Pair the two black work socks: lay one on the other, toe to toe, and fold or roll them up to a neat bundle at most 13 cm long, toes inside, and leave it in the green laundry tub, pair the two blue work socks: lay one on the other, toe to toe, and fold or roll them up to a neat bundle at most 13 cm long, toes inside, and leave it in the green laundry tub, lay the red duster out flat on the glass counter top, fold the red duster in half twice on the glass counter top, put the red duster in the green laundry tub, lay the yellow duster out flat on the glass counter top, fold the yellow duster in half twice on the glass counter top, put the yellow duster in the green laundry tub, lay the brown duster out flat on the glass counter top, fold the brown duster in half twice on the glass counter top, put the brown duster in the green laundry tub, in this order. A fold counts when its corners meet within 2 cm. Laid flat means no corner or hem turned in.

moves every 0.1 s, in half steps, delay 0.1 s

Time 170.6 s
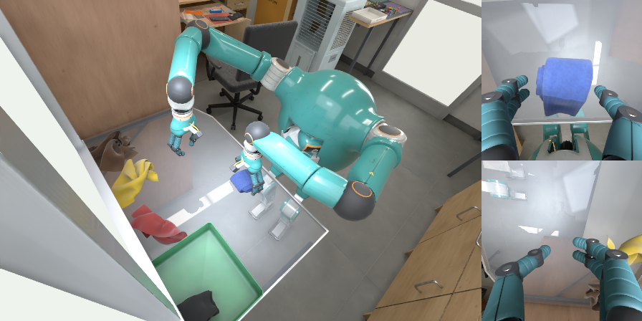C551 R470654385500600500435500424034t500474645i512525646m488525646e473593459 L526674367500600500444500583103t500561646i512440647m488441647e578610314

L500514500
L500514500
hold
hold
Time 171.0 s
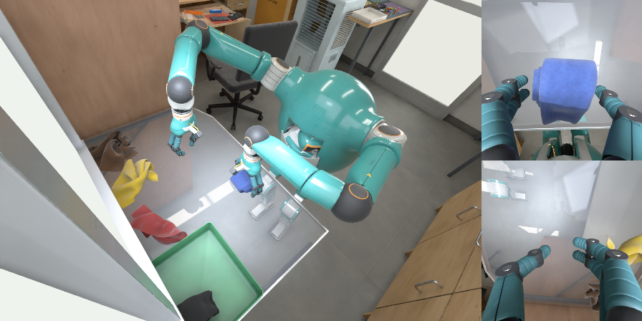C551 R470654385500600500435500424034t500474645i512525646m488525646e473592459 L526678367500600500444500583103t500561646i512440647m488441647e578613314

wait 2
Lt500495500i500503500m500503500
Lt500487500i500511500m500511500
Lm500511500
Li500511500m500511500
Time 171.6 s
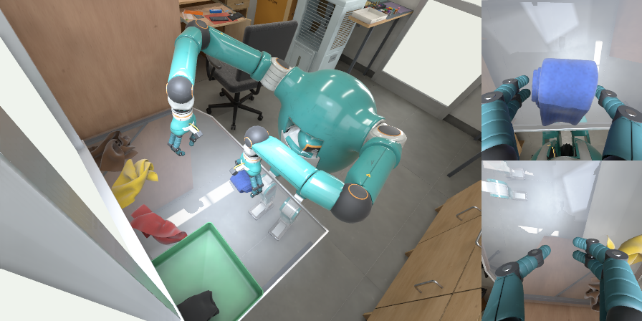C551 R470654385500600500435500424034t500474645i512525646m488525646e473592459 L526678367500600500444500583094t500555646i512444647m488445647e578613314

Lt500496500i500511500m500511500
Lt500497500i500511500m500512500
Lt500495500i500512500m500512500
Lt500493500i500512500m500512500
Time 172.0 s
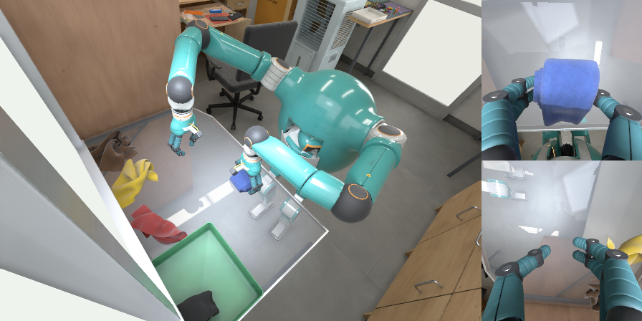C551 R470654385500600500435500424034t500474645i512525646m488525646e473592459 L526678367500600500444500583069t500546646i512460647m488461647e578612314

Lt500492500i500505500m500505500
Lt500489500i500506500m500505500
Lt500496500i500501500m500501500
Lt500496499i500506499m500506499
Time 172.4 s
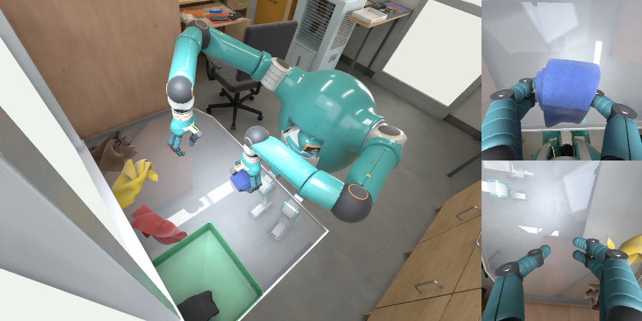C551 R470654385500600500435500424034t500474645i512525646m488525646e473592459 L526678367500600500444500583051t500536646i512468647m488469647e578612314

Lt500492498i500510498m500510498
Lt500490498i500512498m500512498
Lt500490498i500510498m500510498
Lt500494499i500506499m500507499
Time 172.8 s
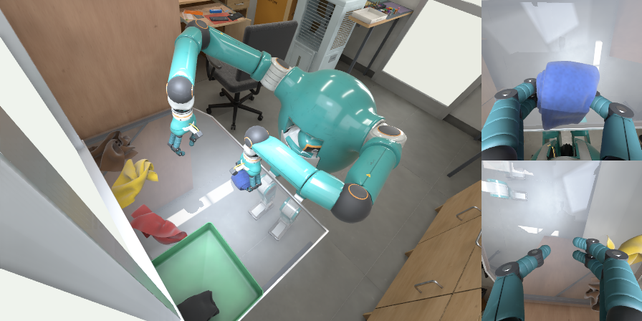C551 R470654385500600500435500424034t500474645i512525646m488525646e473592459 L526678367500600500444500583036t500530644i512477646m488477646e578612314

Lt500498500i500503500m500504500
Lt500500501m500502501
Lt500501501i500500501
Lt500501501m500500501
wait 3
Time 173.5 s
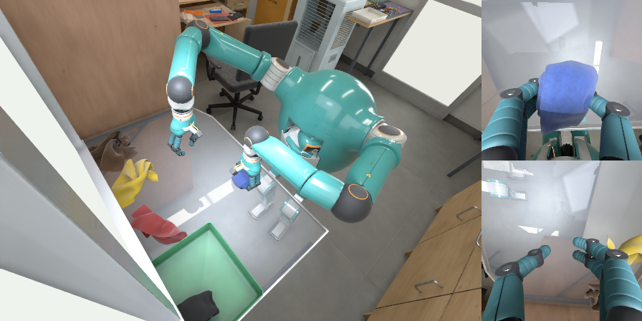C551 R470654385500600500435500424034t500474645i512525646m488525646e473592459 L526678367500600500444500583030t500528645i512481646m488481646e578612314

hold
Lt500501500
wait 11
L500494500
L500488500
L500482500
L500478497
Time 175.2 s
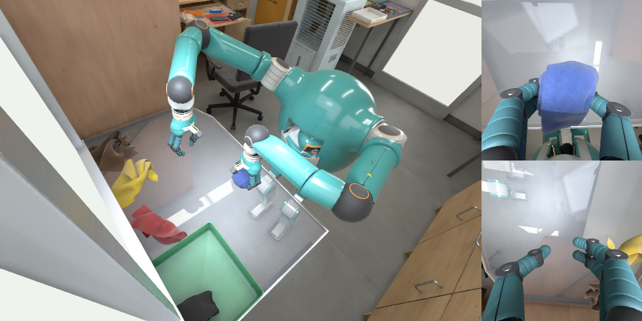C551 R470654385500600500435500424034t500474645i512525646m488525646e473592459 L526675367500600500444500583030t500529645i512481646m488481646e578611314

L499474496
L499470496
L497464494
L496462493
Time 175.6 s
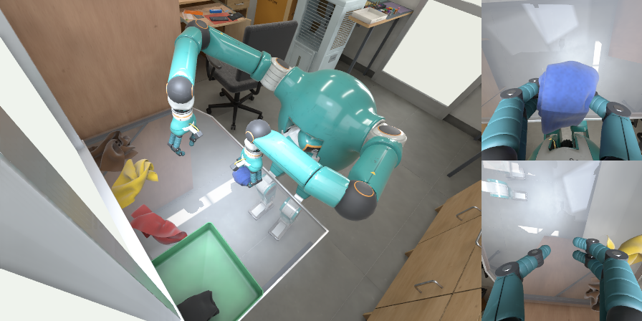C551 R470654385500600500435500424034t500474645i512525646m488525646e473592459 L525670366500600500444500583030t500529645i512481646m488481646e579609314

L497476494
L500492497500502500500
hold
hold
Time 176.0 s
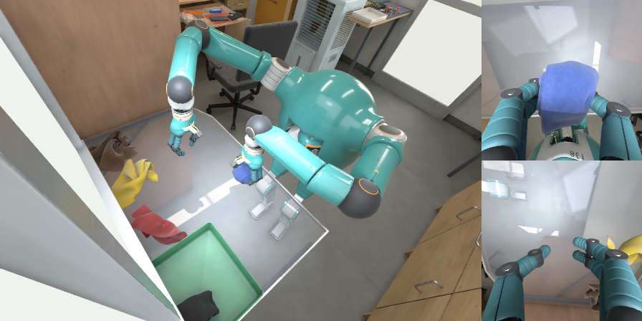C551 R470654385500600500435500424034t500474645i512525646m488525646e473592459 L525666365500600500444500583030t500529645i512481646m488481646e580606314

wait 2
L497490477499498501500
L494480455
L493474445499498504500
L493476445497498503500
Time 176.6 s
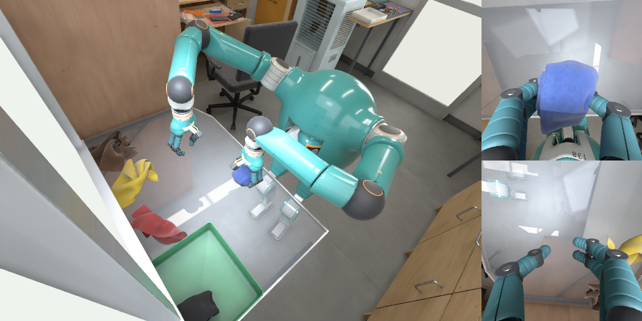C551 R470654385500600500435500424034t500474645i512525646m488525646e473592459 L524663361500600499444500583030t500529645i512481646m488481646e582606312

L494476443497498503500
L493476445497498503500
L491478441497496503500
L491482441497496503500
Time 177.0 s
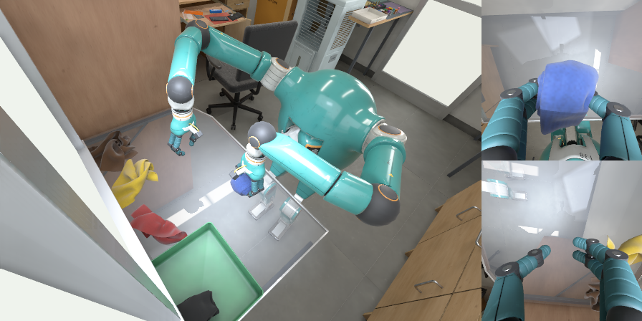C551 R470654385500600500435500424034t500474645i512525646m488525646e473592459 L523658348497600498442500582030t500529645i512481646m488481646e588604309

L491486438497498503500
L490490436496498504500
L488494435496498504500e521496490
L488498432497498506500e517496491
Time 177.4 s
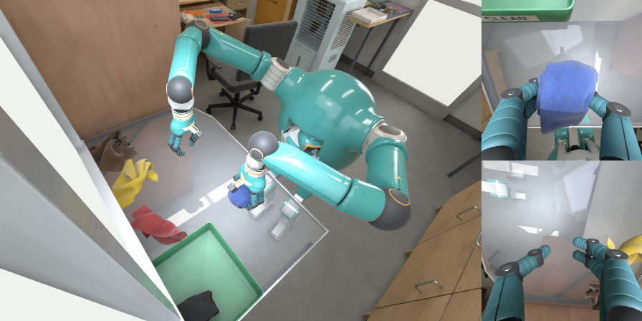C551 R470654385500600500435500424034t500474645i512525646m488525646e473592459 L521655335495600496441500580030t500529645i512481646m488481646e592603306

L487498431497498506500
L487500431496496504500
L487500431496496504500
L488500429496498504500
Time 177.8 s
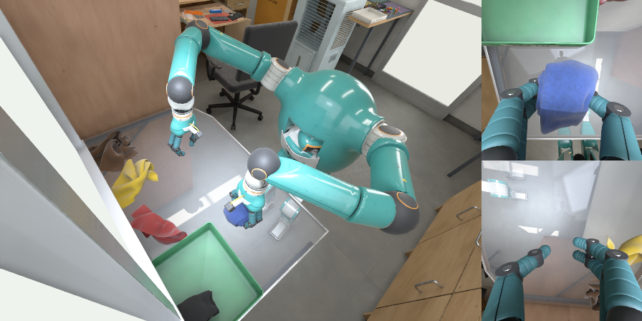C551 R470654385500600500435500424034t500474645i512525646m488525646e473593459 L519654320492599493439500579030t500529645i512481646m488481646e595603304

L487500431496498504500
L487500431497498506500
L488500432497498506500
L488500432496496504500
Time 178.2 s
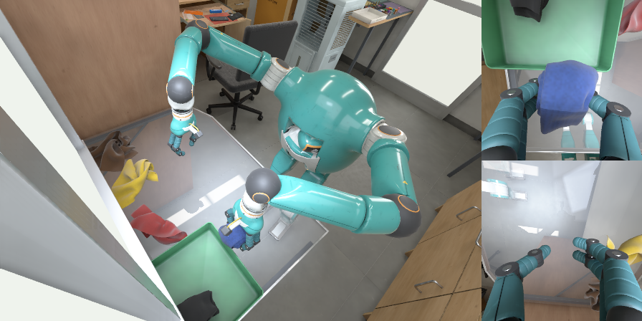C551 R470654385500600500435500424034t500474645i512525646m488525646e473593459 L516655305489599491438500578030t500529645i512481646m488481646e597605303

L487502436496496504500
L487504442496498504500
L490504448
L490506453497500503500
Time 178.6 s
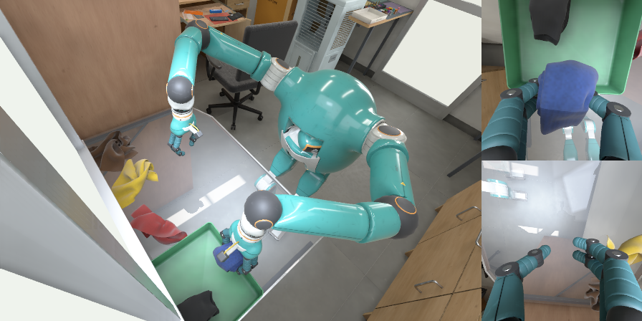C551 R470654385500600500435500424034t500474645i512525646m488525646e473593459 L514655291486598488436500577030t500529645i512481646m488481646e596606303

L491510460
L491512466
L493514470499500501500
L493518476
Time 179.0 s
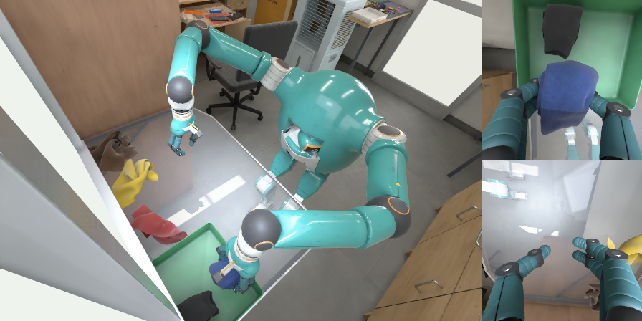C551 R470654385500600500435500424034t500474645i512525646m488525646e473593459 L512657282485598487436500577030t500529645i512481646m488481646e594608304

L496522482499498501500
L499524487
L499528493499500501500
L499530496
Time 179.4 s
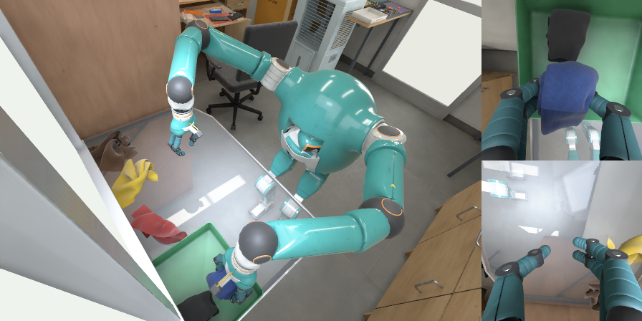C551 R470654385500600500435500424034t500474645i512525646m488525646e473593459 L511661278484598487435500576030t500529645i512481646m488481646e592611305

L499532499
L500532500
L500520500
hold
